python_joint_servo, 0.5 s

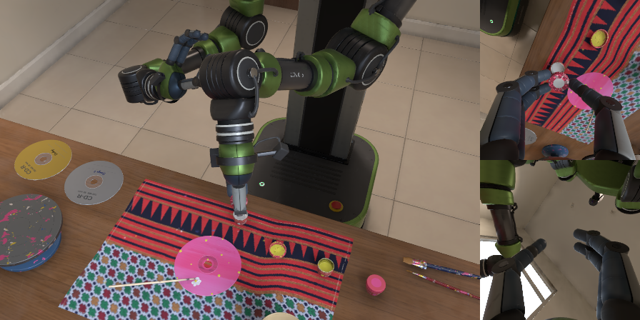R joints 28 -3 95 111 -100 -121, 404 -209 197, -21 62 75, -68 -64 34, 42, tips 0 -30 145, 12 29 147, -12 29 147. L joints -29 39 76 -32 -91 -134, 657 -32 76, -3 2 -100, 90 44 -2, 25, tips 0 21 145, 12 -22 146, -12 -21 147. Torso joints 465. Camera 1110 140 702, -64 -24 -73, -36 93 1
right.servo_j([0.493, -0.046, 1.650, 1.946, -1.737, -2.120])
right.gripper.move(0.042)
right.move_thumb(0.000, -0.030, 0.145)
right.move_index(0.012, 0.029, 0.147)
right.move_middle(-0.012, 0.029, 0.147)
left.servo_j([-0.505, 0.687, 1.324, -0.554, -1.592, -2.331])
left.gripper.move(0.025)
left.move_thumb(0.000, 0.021, 0.145)
left.move_index(0.012, -0.022, 0.146)
left.move_middle(-0.012, -0.021, 0.147)
torso.move(0.465)

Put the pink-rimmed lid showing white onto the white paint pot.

right.move_index(0.012, 0.028, 0.147)
left.servo_j([-0.513, 0.597, 1.345, -0.573, -1.487, -2.274])
left.gripper.move(0.010)
left.move_thumb(0.000, 0.016, 0.144)
left.move_index(0.012, -0.018, 0.145)
left.move_middle(-0.012, -0.016, 0.145)
